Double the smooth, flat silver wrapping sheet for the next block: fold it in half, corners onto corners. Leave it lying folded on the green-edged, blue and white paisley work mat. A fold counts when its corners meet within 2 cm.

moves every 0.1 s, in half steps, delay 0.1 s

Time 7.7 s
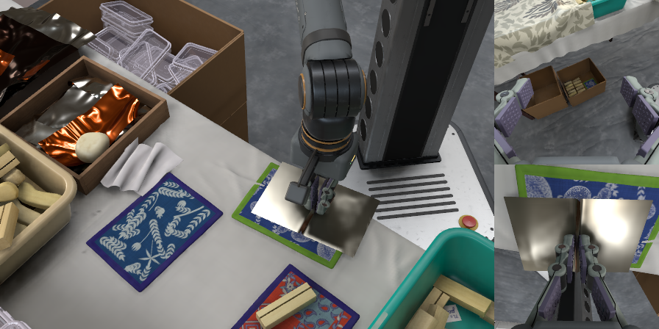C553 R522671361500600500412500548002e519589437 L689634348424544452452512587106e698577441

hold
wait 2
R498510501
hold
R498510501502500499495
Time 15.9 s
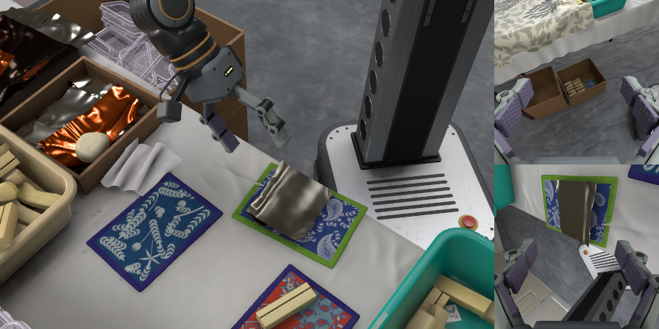C553 R500651373548582469431557543102e476546446 L689634348424544452452512587106e698577441

hold
hold
hold
hold
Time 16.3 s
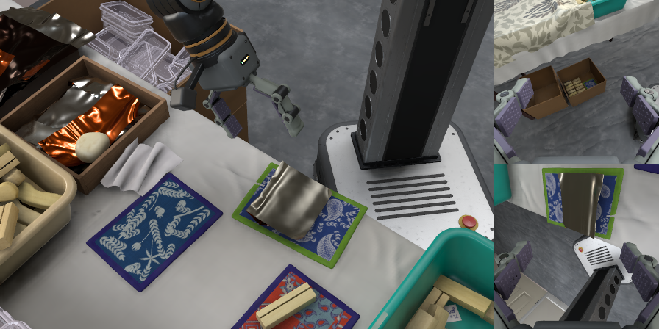C553 R503648374545585472428553545106e473537440 L689634348424544452452512587106e698577441

R498508494508514497496
R500512493514528493493
R500516490520540491500
R500518490522544490490
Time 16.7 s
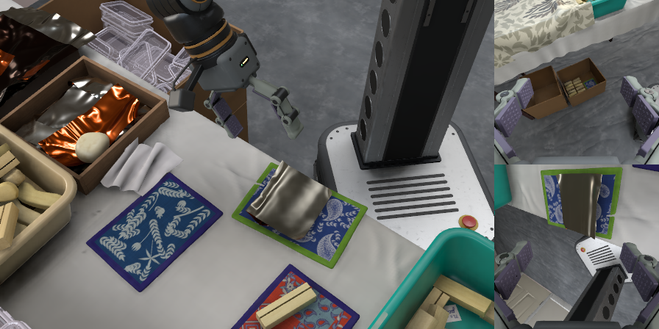C553 R503649373544585472431553550105e473539441 L689634348424544452452512587106e698577441

R501518487522544490500
R502518489522544490497
R502518489522544490500
R502520489522544490496
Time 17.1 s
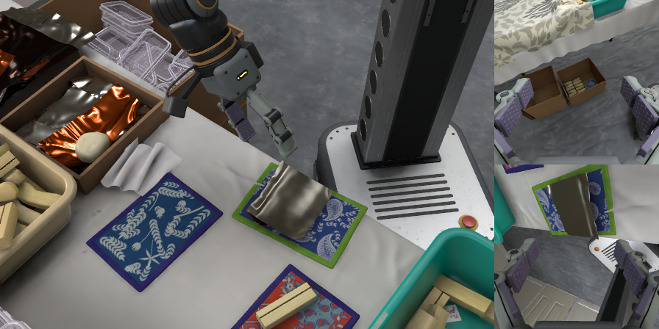C553 R503651372542586472449548571091e475545445 L689634348424544452452512587106e698577441

R502518489522544490500
R499518488522546490496
R500518490522546490500
R502518489522546490497
